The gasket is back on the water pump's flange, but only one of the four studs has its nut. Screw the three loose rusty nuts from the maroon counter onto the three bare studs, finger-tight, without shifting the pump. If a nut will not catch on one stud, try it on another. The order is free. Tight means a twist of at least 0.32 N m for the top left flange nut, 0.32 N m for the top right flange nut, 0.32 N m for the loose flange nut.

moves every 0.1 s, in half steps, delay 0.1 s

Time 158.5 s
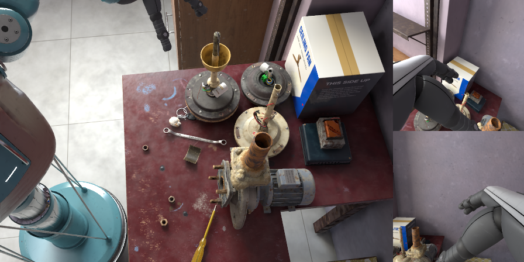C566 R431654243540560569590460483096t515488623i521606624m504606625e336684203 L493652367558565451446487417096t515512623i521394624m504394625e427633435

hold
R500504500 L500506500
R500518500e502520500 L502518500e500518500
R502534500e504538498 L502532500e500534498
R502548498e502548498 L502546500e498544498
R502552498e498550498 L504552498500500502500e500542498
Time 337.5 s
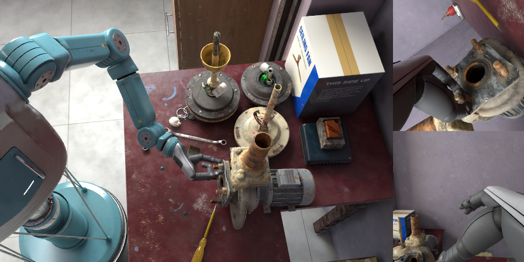C566 R431677243540560569590460483096t515488623i521606624m504606625e337707201 L515780342599515506492513599008t515470624i515438626m507456574e437732414

L502500500532506502500t500493499i501507498e514480512
L500500500563510503500m500500497e532462516
L500500500579512503500t500494499m500500497
L500498500583512504500i501507498m500500497
L500500500585512506500m500500497
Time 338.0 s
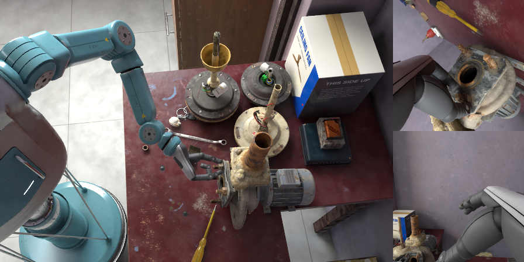C566 R431677243540560569590460483096t515488623i521606624m504606625e337707201 L515780341599514506499468595007t516469624i515439625m507456569e446722416

L500500502591514505500
L500500502595514507500m500500497
L500500502597514507500
L500500502597514507500
L500500502597514507500
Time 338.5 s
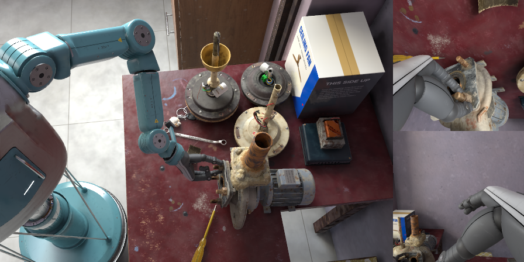C566 R431677243540560569590460483096t515488623i521606624m504606625e337707201 L515781342599514506511408538006t516468624i515438626m507456566e459720406

L500500500599514506500
L500500500597514507500
L500498502597514505500
L500498502597514505500
L500498500583512504500t498497499i501505499
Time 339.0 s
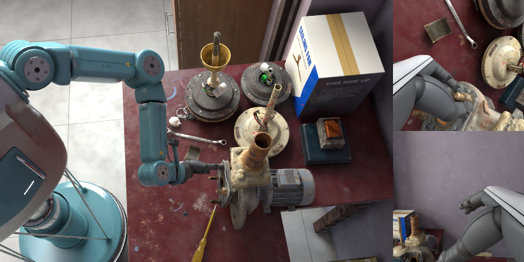C566 R431677243540560569590460483096t515488623i521606624m504606625e337707201 L515781342599515505515415450007t518468624i515437626m507456565e464728385

L500498498545506503500t498499500i500502500
Lt499501500i500499500
Lt499502500
Lt500502500i500499499
Lt500503500i500498500
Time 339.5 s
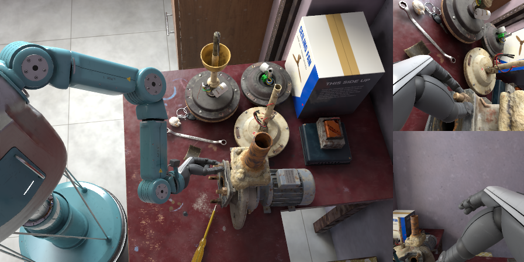C566 R431677243540560569590460483096t515488623i521606624m504606625e337707201 L515780342599515506514433427010t517470624i515435626m507456565e464729381

Lt499507500i500493499m500500502
Li500493500m500499504
Lt498504500i500496500m500500504
Li500499500m499500506
L498500500
L496500498m500501504
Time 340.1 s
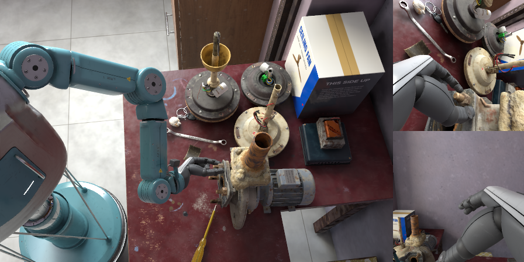C566 R431677243540560569590460483096t515488623i521606624m504606625e337707201 L515780342599515506514433427019t516477624i515429625m506456571e464729381

L494500499486498500500m500500502
L496500500447492496500
L498500502415488494500m500500501
L500500502401486494500
L500498500399486494500
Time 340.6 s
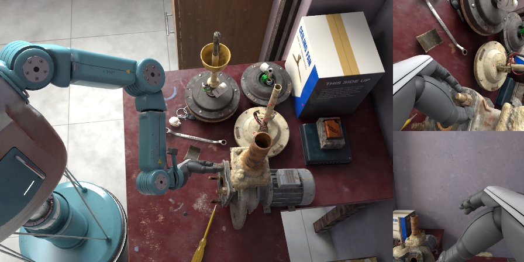C566 R431677243540560569590460483096t515488623i521606624m504606625e337707201 L514781342599514506515408464019t515477624i515429625m506456574e462726393

L500498500399486496500
L500500500401486496500
L500500500401486494500
L500500500401486494500
L500500500401486494500
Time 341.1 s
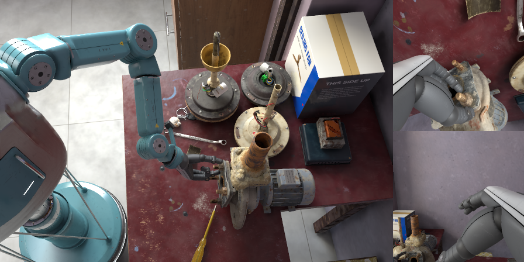C566 R431677243540560569590460483096t515488623i521606624m504606625e337708201 L515780342599514507508416554019t515477624i515429625m506457574e455718412

L500502500415490496500e457512531
L498504502451496498500
hold
hold
hold
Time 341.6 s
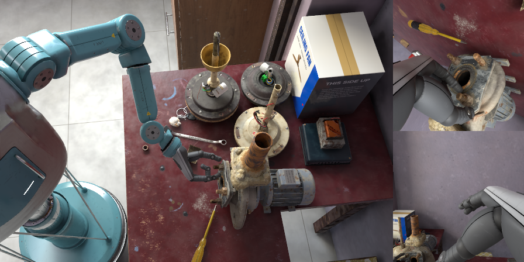C566 R431677243540560569590460483096t515488623i521606624m504606625e337707201 L514780342599514505502452588019t515477624i515429625m506457574e449720416

L500502500496498500500i500501500
L500500500492498501500t500499500i500502500
L504500500494498499500t500493499i500507499m500500499
L508500499t500499500i500501500m499500500
L508500499m499500500
